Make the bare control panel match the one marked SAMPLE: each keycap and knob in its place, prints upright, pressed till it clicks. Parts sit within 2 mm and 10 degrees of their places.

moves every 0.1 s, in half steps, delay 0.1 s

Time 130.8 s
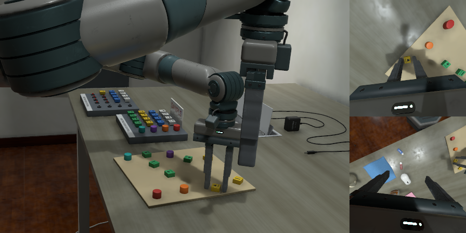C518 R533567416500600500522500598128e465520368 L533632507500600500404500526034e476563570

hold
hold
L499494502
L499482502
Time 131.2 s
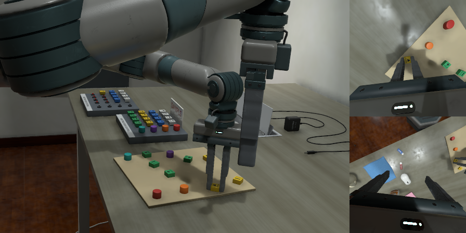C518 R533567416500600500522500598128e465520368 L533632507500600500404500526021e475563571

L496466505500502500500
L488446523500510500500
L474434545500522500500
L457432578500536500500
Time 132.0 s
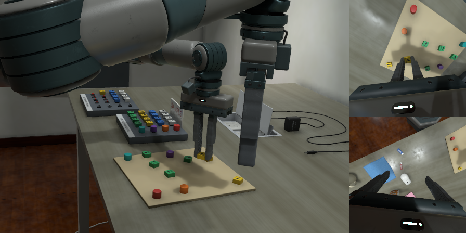C518 R533567416500600500522500598128e465520368 L522616529501600500418501557022e469555596

L417470653500556503500
L417474653500556503500
L416478654500558503500
L416482654500558503500
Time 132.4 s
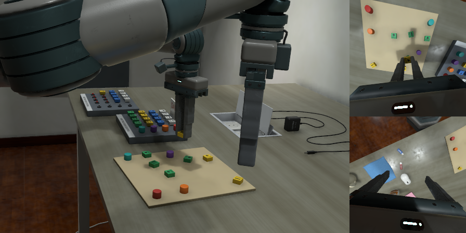C518 R533567416500600500522500598128e465520368 L509611554501600500440501580022e454552620

L416484654500558503500e387484613
L416486654502556501500e380478605
L416488654502556501500
L417492653502556501500
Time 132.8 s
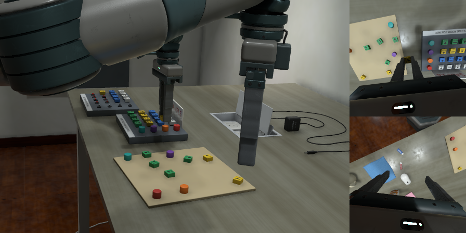C518 R533567416500600500522500598128e465520368 L495609580501600500470500595022e433549639

L417492653502556501500
L417494653502556501500
L417494653502558501500
L417496653502558501500
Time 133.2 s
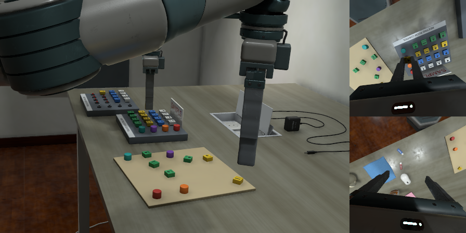C518 R533567416500600500522500598128e465520368 L481608606501600500503500600022e409547651

L418498651502556501500
L418498651502556501500
L418500651502556501500
L418502651502558501500
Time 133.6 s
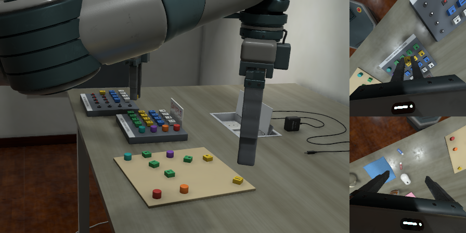C518 R533567416500600500522500598128e465520368 L468608632500600500535500594022e387544657

L418502651501558498500
L418504651501558498500
L417506650503556500500
L417510650503556500500
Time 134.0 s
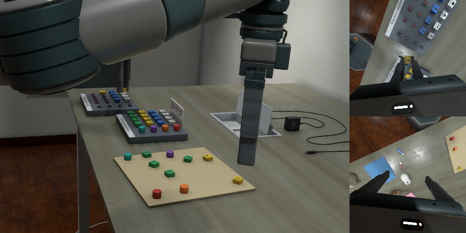C518 R533567416500600500522500598128e465520368 L454609657500600499564501577022e369540658

L419512649503558500500e440488498
L420514645503558500500e457494498
L426518637503556500500e468498496
L435524618503552500500
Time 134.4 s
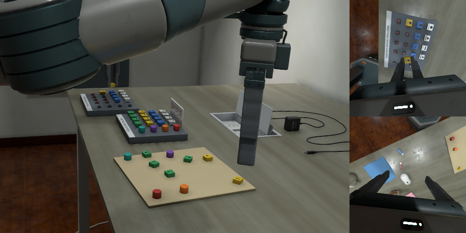C518 R533567416500600500522500598128e465520368 L441612682500600499585500552022e360538657

L446532597503546500500
L465534564503534500500
L481534533503524500500
L492526511
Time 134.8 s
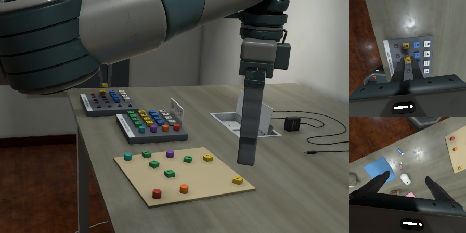C518 R533567416500600500522500598128e465520368 L434618695500600500595500532022e359538657

L496516502
L498508499
hold
hold
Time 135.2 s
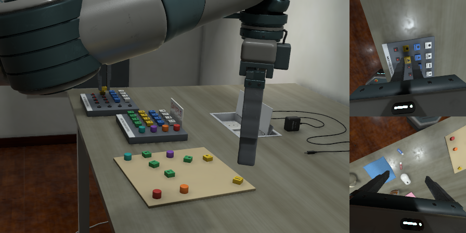C518 R533567416500600500522500598128e465520368 L434621695500600500595500530022e359538657

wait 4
L499496494
hold
hold
hold
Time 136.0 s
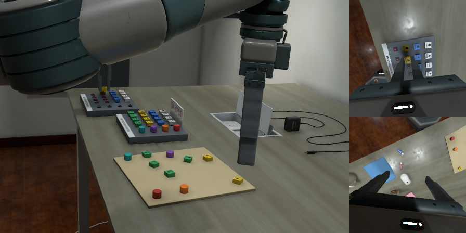C518 R533567416500600500522500598128e465520368 L434621695500600500595500530022e359538657

L499510494
L498522493
L498528493
L498522496
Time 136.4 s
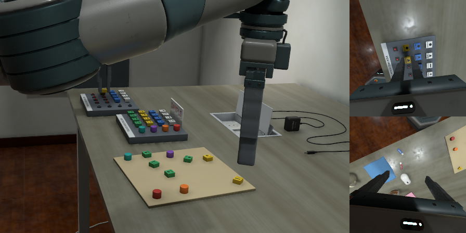C518 R533567416500600500522500598128e465520368 L434624694500600500595500530022e359538657

L500514497
L497508498
hold
L498500499500500500510
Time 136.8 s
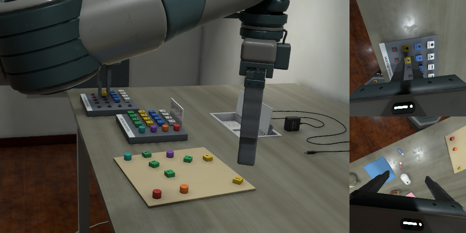C518 R533567416500600500522500598128e465520368 L434626694500600500595500530022e360538657

L498498499500500500507
hold
hold
L500494497
L500482497
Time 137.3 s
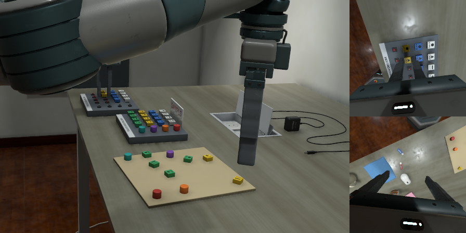C518 R533567416500600500522500598128e465520368 L434626694500600500595500530029e360538657

L498470499
L497470500
L496480502
hold
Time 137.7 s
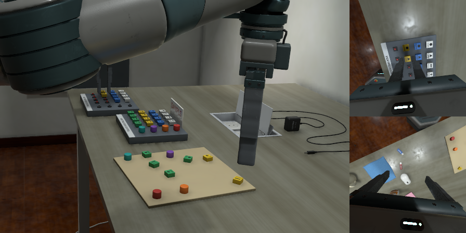C518 R533567416500600500522500598128e465520368 L434622694500600500595500530029e359538657

hold
hold
L500496497500500500481
hold
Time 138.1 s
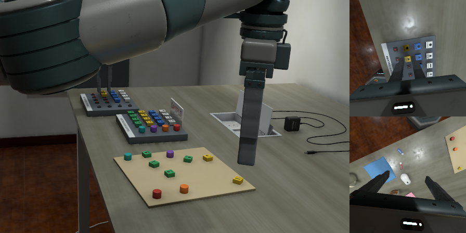C518 R533567416500600500522500598128e465520368 L434622695500600500595500530024e359538657

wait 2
L498498499
L498504499
L497510498
L497516498
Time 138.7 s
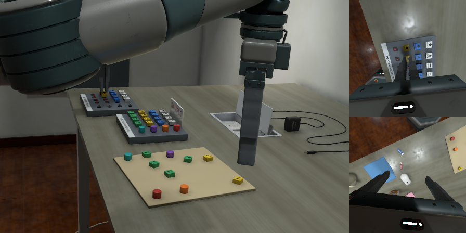C518 R533567416500600500522500598128e465520368 L434623695500600500595500530009e359538657

L498518499
L498516499
L498518499
L498520499
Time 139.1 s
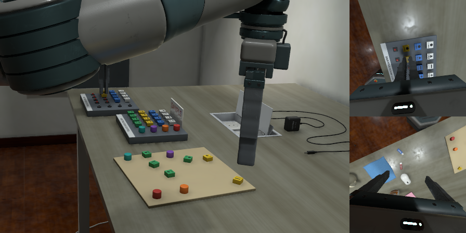C518 R532567416500600500522500598128e465520368 L434624695501600500595499530009e360538657

hold
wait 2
L500500497
L504482491
L518468469500504500500
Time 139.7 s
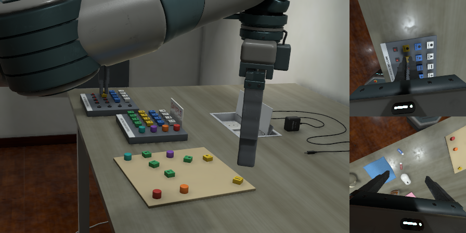C518 R533567416500600500522500598128e465520369 L434624695500600500595500530009e360538657

L537456440500508500525
L554456410500512500500
L570464388500516500500
L578474374500518500500
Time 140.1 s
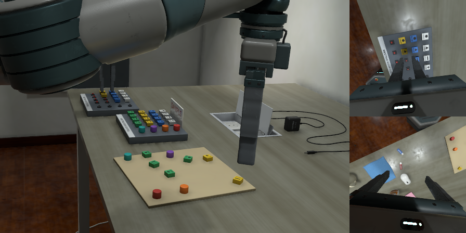C518 R533567416500600500522500598128e465520368 L441618685500600501597500525034e361538658

L584480366500518500500
L587482363500518500500
L587484358498518499500
L587486358498518499500
